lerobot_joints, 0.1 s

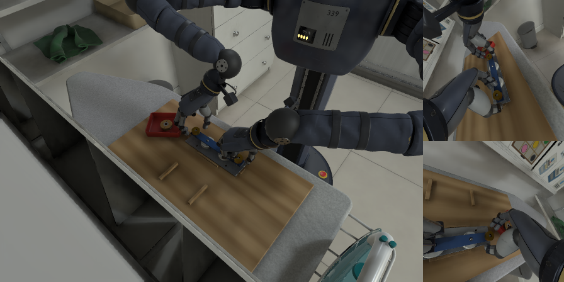R joints 99 45 -114 130 56 -98 133, 443 -218 940, 0 0 -100, 70 -71 0, 43, tips 14 18 124, 24 76 126, 7 76 125, -10 40 66, -21 39 59. L joints 85 23 -96 96 100 -48 -25, 472 -56 940, 0 0 -100, 2 100 0, 43, tips 15 -18 124, 24 -76 126, 6 -76 125, -10 -40 65, -22 -39 59. Torso joints 702. Base. Camera 859 129 1536, -52 -36 -78, -52 85 -5
{"right_j1.pos": 98.8, "right_j2.pos": 44.8, "right_j3.pos": -114.3, "right_j4.pos": 130.3, "right_j5.pos": 55.7, "right_j6.pos": -97.7, "right_j7.pos": 133.2, "right_grip.pos": 45, "right_thumb_x.pos": 14.4, "right_thumb_y.pos": 18.1, "right_thumb_z.pos": 124.2, "right_index_x.pos": 23.8, "right_index_y.pos": 76.4, "right_index_z.pos": 125.6, "right_middle_x.pos": 6.6, "right_middle_y.pos": 75.9, "right_middle_z.pos": 125.3, "right_ring_x.pos": -9.8, "right_ring_y.pos": 39.8, "right_ring_z.pos": 65.8, "right_little_x.pos": -21.2, "right_little_y.pos": 38.7, "right_little_z.pos": 59.1, "left_j1.pos": 85.2, "left_j2.pos": 23.3, "left_j3.pos": -95.7, "left_j4.pos": 95.7, "left_j5.pos": 99.6, "left_j6.pos": -48.0, "left_j7.pos": -24.9, "left_grip.pos": 45, "left_thumb_x.pos": 14.7, "left_thumb_y.pos": -17.8, "left_thumb_z.pos": 124.2, "left_index_x.pos": 24.2, "left_index_y.pos": -76.1, "left_index_z.pos": 125.6, "left_middle_x.pos": 6.0, "left_middle_y.pos": -76.4, "left_middle_z.pos": 125.2, "left_ring_x.pos": -9.5, "left_ring_y.pos": -40.1, "left_ring_z.pos": 65.5, "left_little_x.pos": -21.6, "left_little_y.pos": -39.5, "left_little_z.pos": 59.4, "t1.pos": 702.3, "forward.pos": 0.0, "left.pos": 0.0, "turn_left.pos": 0.0}

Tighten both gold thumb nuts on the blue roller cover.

{"right_j1.pos": 101.5, "right_j2.pos": 46.2, "right_j3.pos": -112.9, "right_j4.pos": 132.0, "right_j5.pos": 58.0, "right_j6.pos": -98.3, "right_j7.pos": 130.7, "right_grip.pos": 48, "right_thumb_x.pos": 14.5, "right_thumb_y.pos": 16.0, "right_thumb_z.pos": 124.1, "right_index_x.pos": 23.7, "right_index_y.pos": 77.9, "right_index_z.pos": 125.5, "right_middle_x.pos": 6.8, "right_middle_y.pos": 77.4, "right_middle_z.pos": 125.3, "right_ring_x.pos": -9.8, "right_ring_y.pos": 39.9, "right_ring_z.pos": 66.0, "right_little_x.pos": -21.0, "right_little_y.pos": 38.7, "right_little_z.pos": 59.1, "left_j1.pos": 88.8, "left_j2.pos": 23.8, "left_j3.pos": -96.4, "left_j4.pos": 97.3, "left_j5.pos": 101.3, "left_j6.pos": -48.5, "left_j7.pos": -22.4, "left_grip.pos": 49, "left_thumb_x.pos": 14.6, "left_thumb_y.pos": -15.8, "left_thumb_z.pos": 124.1, "left_index_x.pos": 24.2, "left_index_y.pos": -77.7, "left_index_z.pos": 125.5, "left_middle_x.pos": 6.0, "left_middle_y.pos": -78.0, "left_middle_z.pos": 125.1, "left_ring_x.pos": -9.5, "left_ring_y.pos": -40.2, "left_ring_z.pos": 64.8, "left_little_x.pos": -21.5, "left_little_y.pos": -39.5, "left_little_z.pos": 59.5, "t1.pos": 701.2, "forward.pos": 0.0, "left.pos": 0.0, "turn_left.pos": 0.0}
